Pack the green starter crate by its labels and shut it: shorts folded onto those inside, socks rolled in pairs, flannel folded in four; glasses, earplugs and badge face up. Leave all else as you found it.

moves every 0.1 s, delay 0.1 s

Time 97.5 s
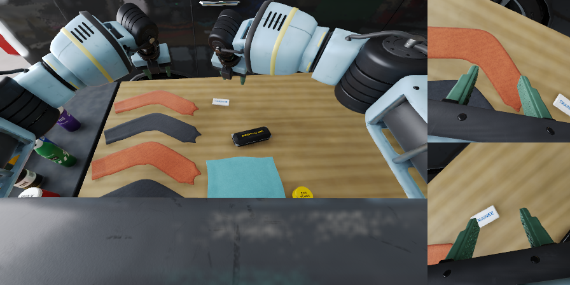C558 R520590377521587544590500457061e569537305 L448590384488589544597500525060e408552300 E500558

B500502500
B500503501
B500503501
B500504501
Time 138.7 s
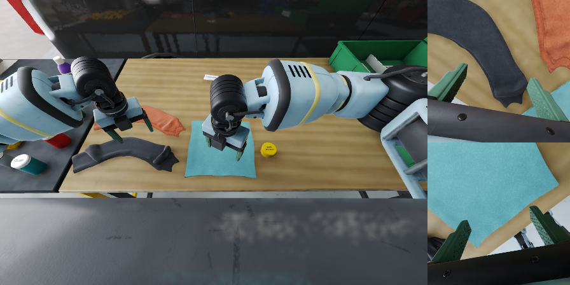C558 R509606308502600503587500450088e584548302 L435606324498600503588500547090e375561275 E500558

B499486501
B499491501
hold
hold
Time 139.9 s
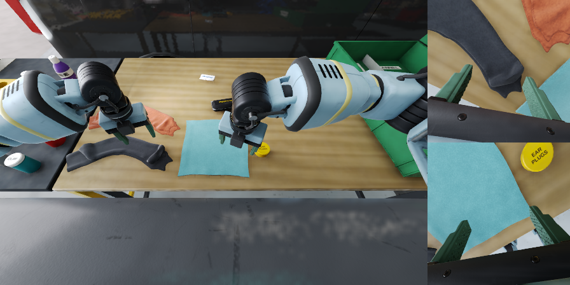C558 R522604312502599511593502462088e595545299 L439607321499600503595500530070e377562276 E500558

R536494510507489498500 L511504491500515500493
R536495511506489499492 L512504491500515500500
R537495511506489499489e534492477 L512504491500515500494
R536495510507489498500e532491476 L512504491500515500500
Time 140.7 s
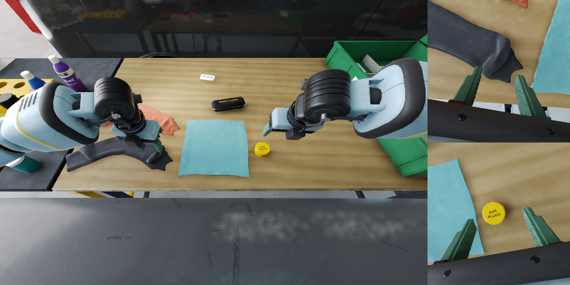C558 R554599321498595531600503496068e625541279 L450610313500600504599500484043e381564278 E500558

R535494510507489499500 L512504490501514499493
R536494510506489499500 L512503490500515499500
R534495510506490499500 L511503492500514500500
R521497506504494499500 L507502495500509500500
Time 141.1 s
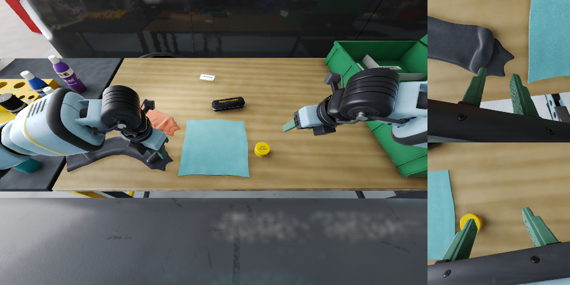C558 R569597326494592540599501514068e636541264 L455612309502600505593500462035e382565279 E500558

R506499502502498499497
hold
R499500500
hold
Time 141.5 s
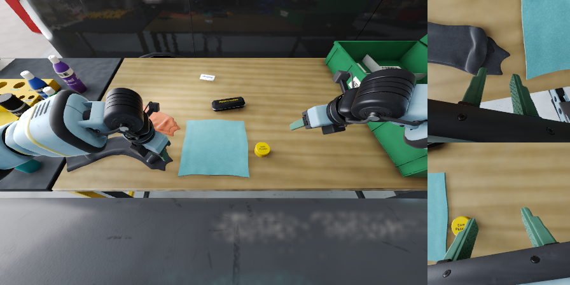C558 R572596327493590542599500517065e639541259 L456612308502600505590500457035e383566280 E500558

hold
L500512501500501500500
L499525501500502500500
L499530500500502500500
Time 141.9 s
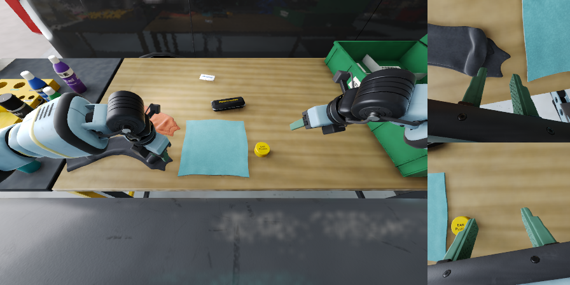C558 R572596327493590542599500517065e639541259 L456616309502600505590500457035e383567280 E500558

L500527500500502500500
L500519500e501504498
L500511500
L500507500
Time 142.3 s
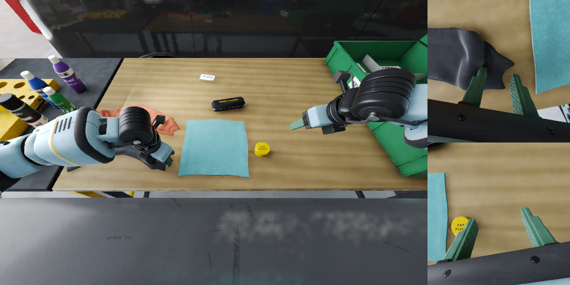C558 R572596327493590542599500517065e639541259 L456626309502600505589500455035e384571278 E500558

L500507500500500500490
L499504501
L497502501500500500487
L496502501
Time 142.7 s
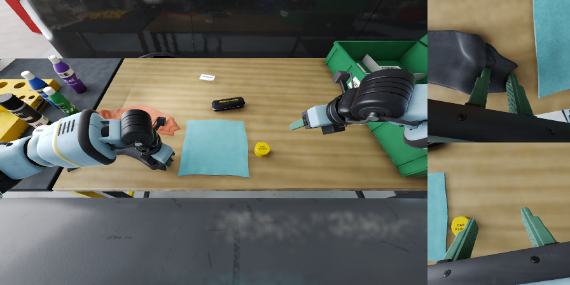C558 R572596327493590542599500517065e639541259 L455628309502600505589500455019e384571278 E500558

L496501502500500500492
L496501502
L496501502500500499495
L496501502
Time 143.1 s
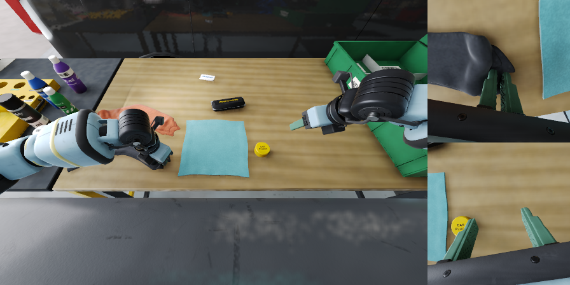C558 R572596327493590542599500517065e639541259 L454628310502600505589501455003e383571277 E500558

L496502502
hold
hold
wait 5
L497496501496500495500
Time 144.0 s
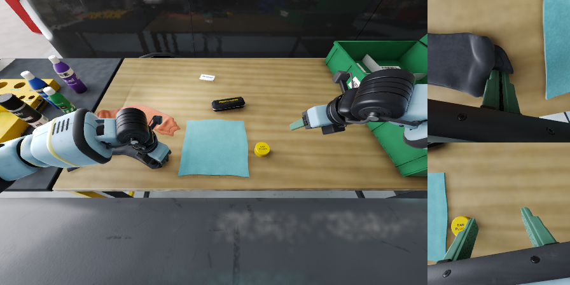C558 R572596327493590542599500517065e639541259 L453628311503600505589500455002e382571276 E500558

L495491502493500489500
L494488503493500486500
L494487502493500485500
L494489503493500486500
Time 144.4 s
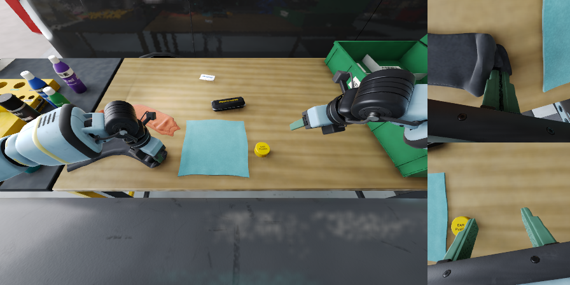C558 R572596327493590542599500517065e639541259 L451625311516599497588485455002e377568272 E500558

L493493504493500487500
L492495504494500488500
L492496504494500488500
L492495504494500487500
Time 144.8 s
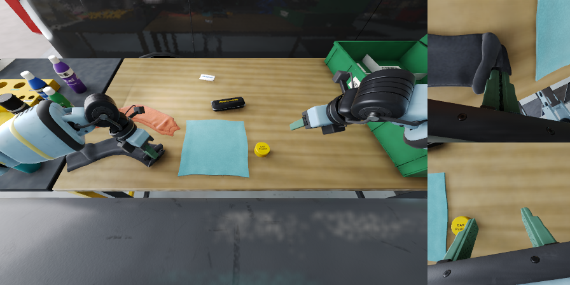C558 R572596327493590542599500517065e639541259 L448621313535593488583463458002e373567267 E500558

L492496504494500487500
L492498505494500488500
L492502504494500489500
L492503504494500490500
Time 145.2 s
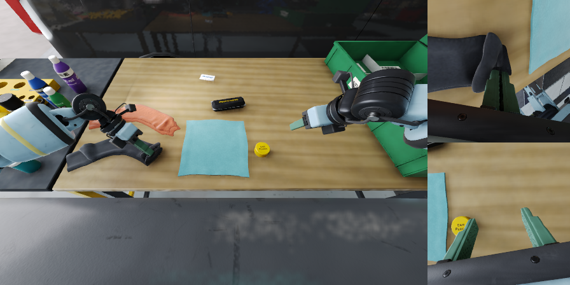C558 R572596327493590542599500517065e639541259 L444619315552583480574444462002e371567264 E500558

L492503504494500490500
L493503504494500489500
L493504504495500489500
L493506503494500489500
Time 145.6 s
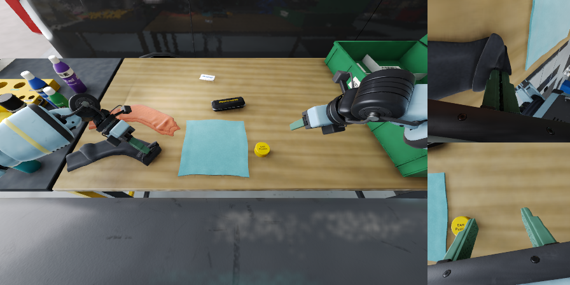C558 R572596327493590542599500517065e639541259 L441621317565571473564430468002e372570263 E500558

L494508503494500489500
L497506501496500493500
hold
L500500500
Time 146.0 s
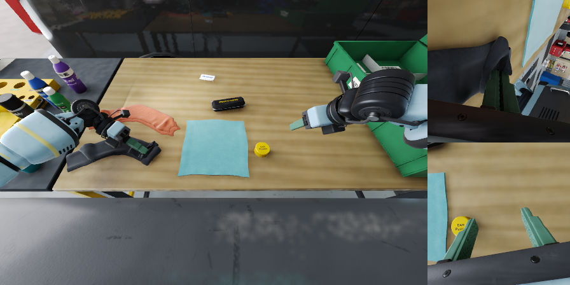C558 R572596327493590542599500517065e639541259 L438623318574559468552419473002e374574264 E500558

hold
hold
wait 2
L500500500501500500510
L501499500501500501500
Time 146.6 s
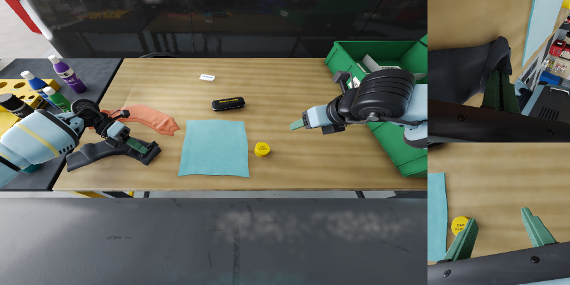C558 R572596327493590542599500517065e639541259 L438623318574559468553419473002e374574264 E500558

L501498499
L500499499500500502506
L500499500
L500498500501500502500
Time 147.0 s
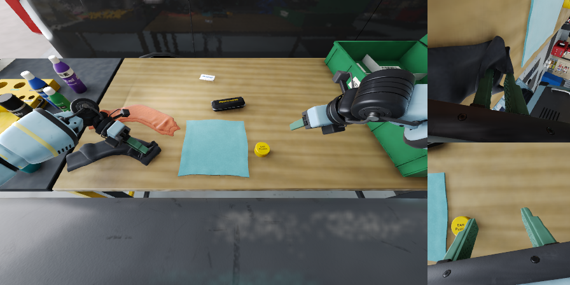C558 R572596327493590542599500517065e639541259 L439622318573561469554421473018e374574264 E500558

L497495501503500504500
L494491503503500506504
L493489504503500507500
L494490504504500508504
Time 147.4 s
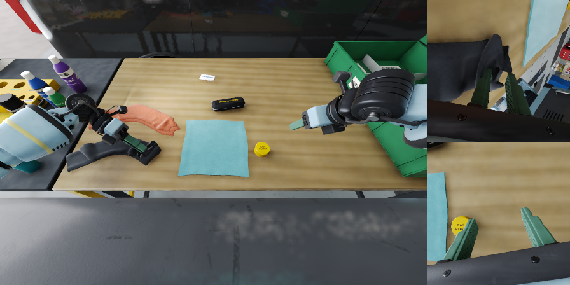C558 R572596327493590542599500517065e639541259 L437620318569567471559425470022e373571264 E500558

L497493502506500510500
L502496499507500512503
L504497498507500514500
L504498498507500515504
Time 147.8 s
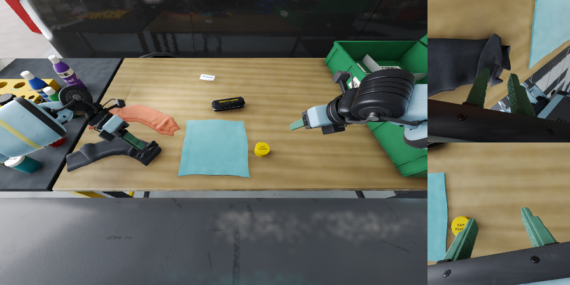C558 R572596327493590542599500517065e639541259 L436617319557579477571439464029e370567263 E500558

L504497498507500514500e498489504
L504497498507500514503
L504497498508500514500
L504497498507500514504
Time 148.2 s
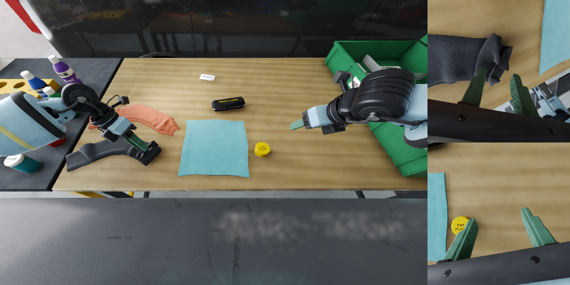C558 R572596327493590542599500517065e639541259 L438615318538592487582460458036e370563265 E500558

L504497498507500514500
L504497498507500514500
L505498497507500514500
L507499497507500513500
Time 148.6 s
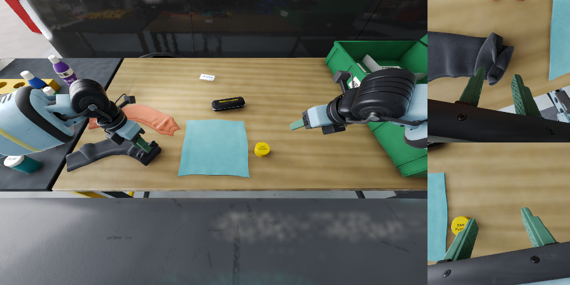C558 R572596327493590542599500517065e639541259 L440614317517598498588483456040e372561268 E500558

L508501496506500513500
L508501496506500513503
L508501496506500513500
L507500496506500513500
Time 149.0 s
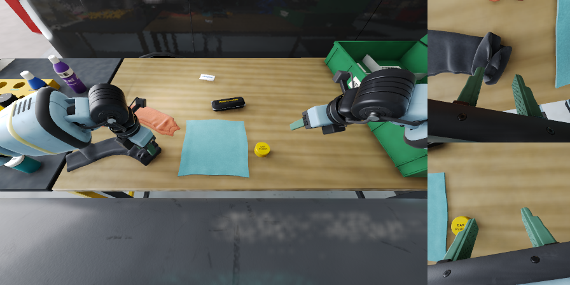C558 R572596327493590542599500517065e639541259 L443615315497600507589506455043e377562274 E500558

L507500497507500512500
L507500497506501511500
L505500497504500507500
L502499499
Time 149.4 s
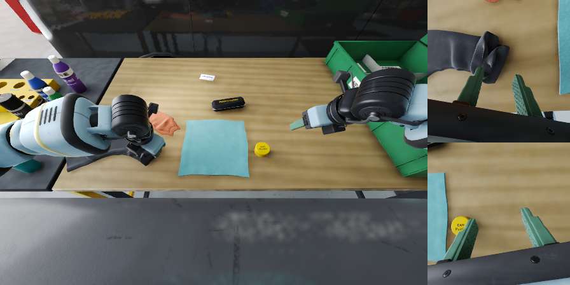C558 R572596327493590542599500517065e639541259 L447615314481597516586525456043e384564281 E500558

hold
hold
L498506502502503505500
L496512504505505510497
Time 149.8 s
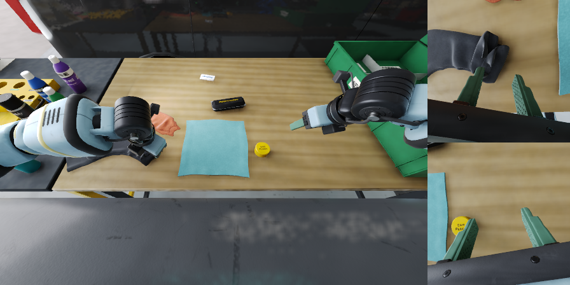C558 R572596327493590542599500517065e639541259 L446615314479596517586527456043e385564282 E500558

L496513504506506511500e509498508
L496512504506505510500e508493509
L496511504504503506500e504496505
L496511503e500501500
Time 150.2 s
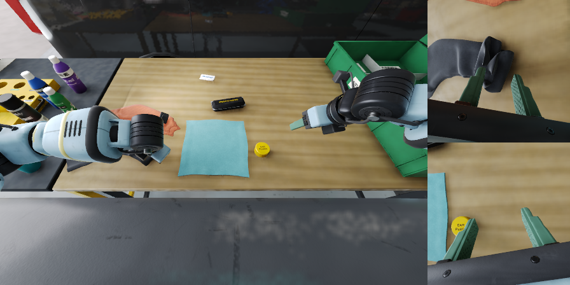C558 R572596327493590542599500517065e639541259 L445620316466590527577543453040e388564285 E500558

L496510502
L496510502499500500497
L497507502498500497500
L497503501496500493497
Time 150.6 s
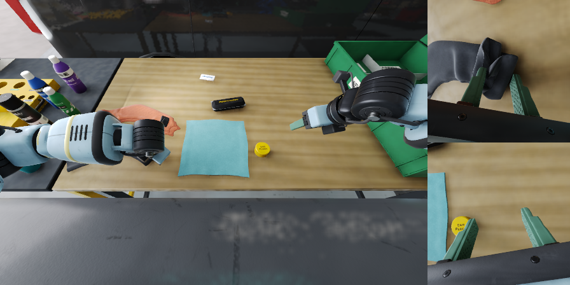C558 R572596327493590542599500517065e639541259 L443625317466590527577543452037e388564285 E500558

L498502501495500491500
L498502501495500492497
L498502502495500492500
L498502502495500492497
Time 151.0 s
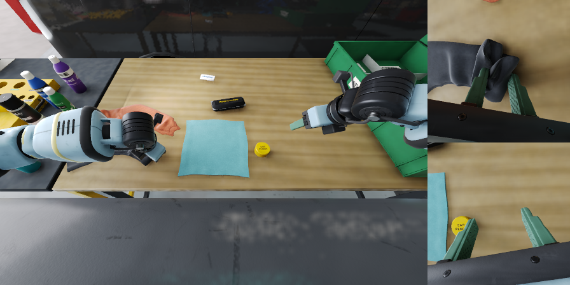C558 R572596327493590542599500517065e639541259 L442625317477595520581530450031e384564281 E500558

L498501501495500492500
L498501501495500492497
L498502502495500491500
L498502501495500492497
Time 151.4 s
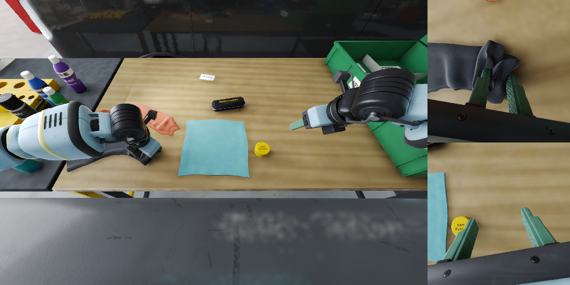C558 R572596327493590542599500517065e639541259 L441626318489599513584516448025e380563278 E500558

L499501501497500495500
L499501500499500498497
hold
L500501499500501500497
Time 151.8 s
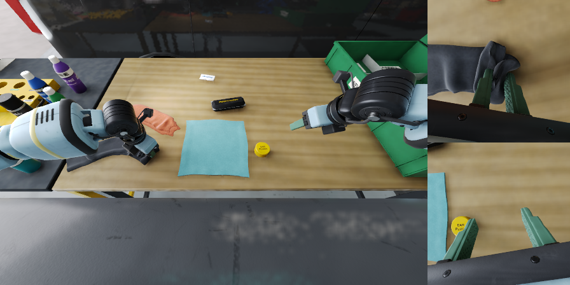C558 R572596327493590542599500517065e639541259 L441626318496599509585509448019e377562275 E500558

hold
L500501500500500501497
hold
L501502500499500500497
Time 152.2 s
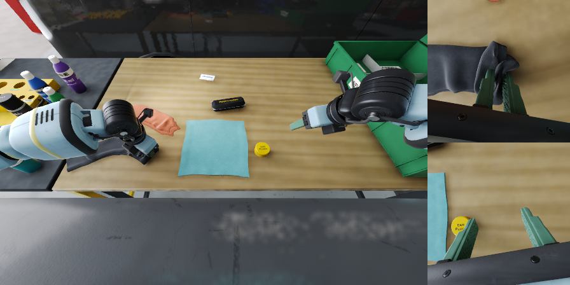C558 R572596327493590542599500517065e639541259 L440626318495599510584509447014e377562275 E500558

hold
L500501499500500500497
hold
L500501500500500500497
